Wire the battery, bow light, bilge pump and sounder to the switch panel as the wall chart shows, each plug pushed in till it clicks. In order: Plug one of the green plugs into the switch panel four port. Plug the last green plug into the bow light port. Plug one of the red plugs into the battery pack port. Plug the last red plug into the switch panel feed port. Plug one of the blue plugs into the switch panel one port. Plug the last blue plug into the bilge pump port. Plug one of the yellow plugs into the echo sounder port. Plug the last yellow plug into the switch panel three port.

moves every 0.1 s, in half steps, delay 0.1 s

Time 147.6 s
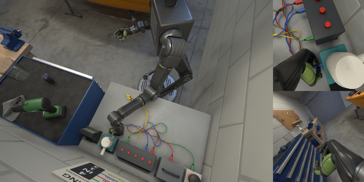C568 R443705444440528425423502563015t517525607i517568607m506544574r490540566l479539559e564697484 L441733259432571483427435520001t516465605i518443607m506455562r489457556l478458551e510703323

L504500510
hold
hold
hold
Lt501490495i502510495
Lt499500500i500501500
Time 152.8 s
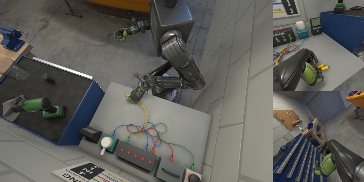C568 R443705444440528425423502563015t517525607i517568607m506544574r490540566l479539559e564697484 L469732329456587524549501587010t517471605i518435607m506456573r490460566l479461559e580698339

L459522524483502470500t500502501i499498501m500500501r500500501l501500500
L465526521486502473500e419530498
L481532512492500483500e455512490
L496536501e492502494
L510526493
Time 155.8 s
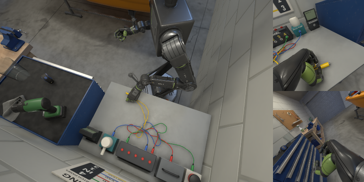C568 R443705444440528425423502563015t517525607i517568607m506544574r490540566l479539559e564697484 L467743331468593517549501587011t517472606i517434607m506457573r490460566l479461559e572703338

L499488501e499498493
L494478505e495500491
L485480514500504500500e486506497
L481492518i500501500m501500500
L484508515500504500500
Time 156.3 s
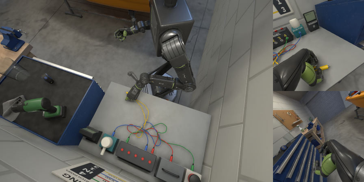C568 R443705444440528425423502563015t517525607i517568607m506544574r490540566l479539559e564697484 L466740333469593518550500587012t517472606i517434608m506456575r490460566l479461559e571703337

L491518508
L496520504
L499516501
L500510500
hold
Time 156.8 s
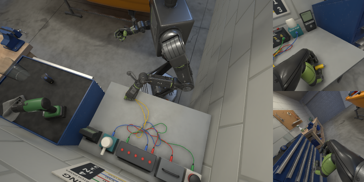C568 R443705444440528425423502563015t517525607i517568607m506544574r490540566l479539559e564697484 L464743335468593518551501586012t517472606i517434608m507456575r490460566l479461559e569705339

hold
hold
hold
L501510501500502494500
L501508501496506490500
L501508501495506488500
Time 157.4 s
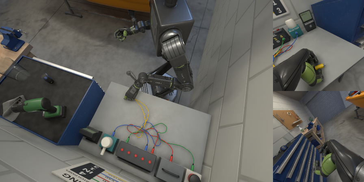C568 R443705444440528425423502563015t517525607i517568607m506544574r490540566l479539559e564697484 L464743335472594517553501585012t517472606i517434608m507456575r490460566l479461559e568705339

L501506501496504490500
L501504501497504494500
L501504501500502497500
hold
hold
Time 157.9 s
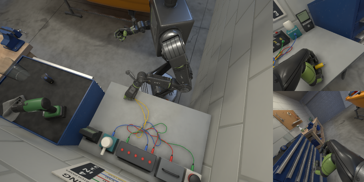C568 R443705444440528425423502563015t517525607i517568607m506544574r490540566l479539559e564697484 L465744335478596514555500583011t518471606i517434608m507456575r490460566l479461559e566706337

hold
Lr500499501
Lt500496500i501505500
Lr500500501
Lt500496500i501505500r500501500
Li500505500
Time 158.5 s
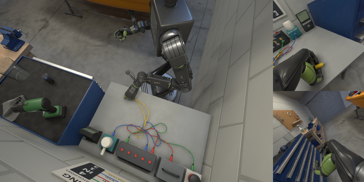C568 R443705444440528425423502563015t517525607i517568607m506544574r490540566l479539559e564697484 L465744335478596514555500583007t518469606i518438608m507456575r490459566l479461559e566706337

Lt499498500i500505500
Lt500501499i500501499
Lt501493496i502507495m500500498r500499498l500500499
Lt502486492i503513491m500500497r500500497l500500497
Lt502482491i503516490m500500497r500500497
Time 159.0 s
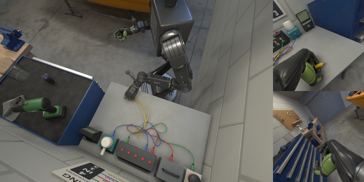C568 R443705444440528425423502563015t517525607i517568607m506544574r490540566l479539559e564697484 L465744335478596514555500583003t518467605i519442607m507456574r490460565l479461559e566706337

Lm500500497r500500497l501500497
L499500499t502483491i504517490m500500497r500500497
Lm500500497r500500497l501499498
L499498499i503516490m500500497r500500497l500500498
Lt501488494i503513493m500500497l500500498
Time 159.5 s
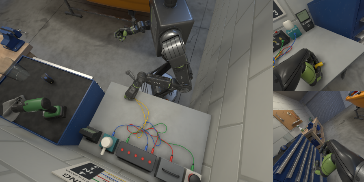C568 R443705444440528425423502563015t517525607i517568607m506544574r490540566l479539559e564697484 L465744335478596515555500583000t518465605i519443607m507456569r490460560l479460555e566706337

Lt501492496i502510495m500500497r500499497l500500498
Lt500493497i501508496m500500497l500499498
Lm500500497
Lm500499498r499499499l500499499
L500496500
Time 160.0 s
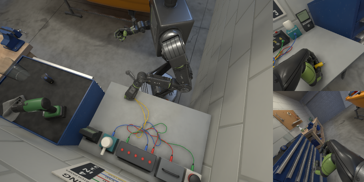C568 R443705444440528425423502563015t517525607i517568607m506544574r490540566l479539559e564697484 L465744335478596515555500583001t518466606i518442607m507456564r490459557l479460552e566706337

L500476500
L497454497501498501500r500498499l500499500e490502493
L489448488504488504500e482506498
L481452479508480509500e474512507
L474466472514474512500
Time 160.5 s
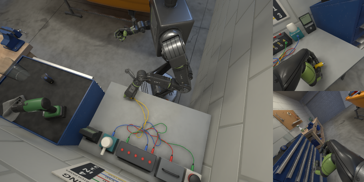C568 R443705444440528425423502563015t517525607i517568607m506544574r490540566l479539559e564697484 L464736334476596515552500585002t517466606i518443607m507455563r490457556l478458551e564706337

L472480469514470512500
L472488469514468512500e470508500
L472492469514468512500e472506490
L470492468512468513500e469508499
L472494469512468513500e466508493
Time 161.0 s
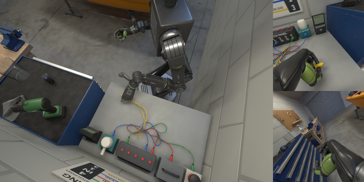C568 R443705444440528425423502563015t517525607i517568607m506544574r490540566l479539559e564697484 L456730326460590518527492596002t517466606i518443607m507455563r490457556l478458551e556709339

L472494469512468510500e463508496
L470494471514468509500e461506496
L469496469514466509500e458504493
L469498469511466509500e456504497
L469500469512466508500e454502491
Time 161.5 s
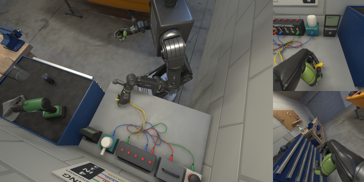C568 R443705444440528425423502563015t517525607i517568607m506544574r490540566l479539559e564697484 L447728317446583514497481598002t517466606i518443607m507455563r490457556l478458551e545711337

L469500469512468508500e452502492
L469500469511468506500e451500497
L467502470513466505500e449496489
L467502468513466505500e447496492
L467504468513466505500e448494491
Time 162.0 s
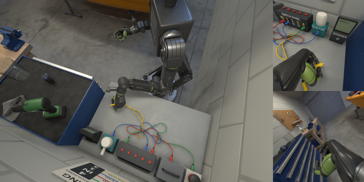C568 R443705444440528425423502563015t517525607i517568607m506544574r490540566l479539559e564697484 L438728308437578505468468589002t517466606i518443607m507455563r490457556l478458551e532711335

L467504470513466505500e447490487
L467504468513466502500t502492496i502509495e442488493
L466508469513466502500i502508496e441488498
L464508470513464502500e442482488
L467508470511466500500t501493497e441478489
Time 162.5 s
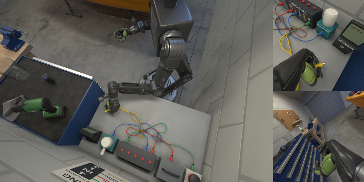C568 R443706444440529425423502563015t517525607i517568607m506544574r490540566l479539559e564697484 L429730298435576493442457569002t518466606i519443607m507455563r490457556l478458551e516708334

L467508468513466499500t502491495i501510494e439476499
L466510469513466499500t502492496i501510495
L467510470511468498500t502490495i502511494
L473508473510472499500t502488494i503513493
L480506481507478499500t502486493i502515491
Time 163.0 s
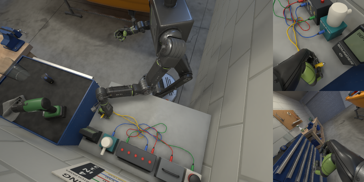C568 R443706444440529425423502563015t517525607i517568607m506544574r490540566l479539559e564697484 L420733289440578482423451541002t518466606i520443608m507455563r490457556l478458551e499701333

L489502491504488499500i502514492m500500499
Lt502491496i502509495l500500499
L503498500t502493497i502508496
hold
Li501508495
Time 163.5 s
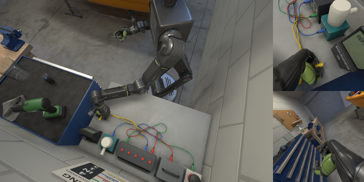C568 R443706444440529425423502563015t517525607i517568607m506544574r490540566l479539559e564697484 L417734287443579478419450531002t518466606i519443608m507455562r490457556l478458550e493698333

hold
hold
L503496500
hold
L503498500
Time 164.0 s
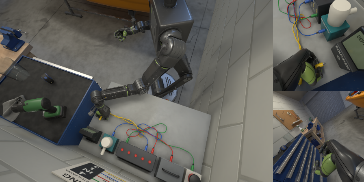C568 R443706444440529425423502563015t517525607i517568607m506544574r490540566l479539559e564697484 L417734286443579479419450531002t518466606i518443608m507455562r490457555l478458550e493698333

hold
hold
hold
hold
L500498497
L495498486504500499500
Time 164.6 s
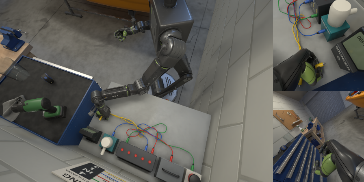C568 R443706444440529425423502563015t517525607i517568607m506544574r490540566l479539559e564697484 L417734286443579479419450531002t518466606i518443608m507455562r490457555l478458550e494698333

L488498473509500498500
L485498463511498498500
L482500457510498496500
L486498464507500496500t501491496i502509495l501500501
L491496473504500499500t501489495i502511494
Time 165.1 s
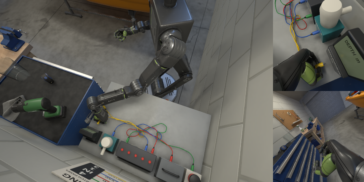C568 R443706444440529425423502563015t517525607i517568607m506544574r490540566l479539559e564697484 L414734279445582484418450527002t518466606i518443608m507455562r490457555l478458550e487691327

L495496483t501490495i502510494
L496496490t501493496i502508495
L499494493
L500494494
L497494494t501492496i501509495
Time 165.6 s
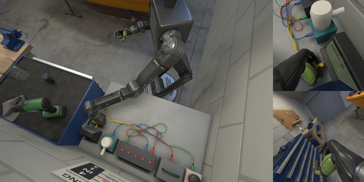C568 R443706444440529425423502563015t517525607i517568607m506544574r490540566l479539559e564697484 L412734274445582486418450526002t518466606i519443608m507455562r490457556l478458551e484687324

L497496494t502490495i502511493
L497496494t502488494i502513492
L499496496t502486493i501515491
Lt502484492i499517489
Lt503483490i500518487
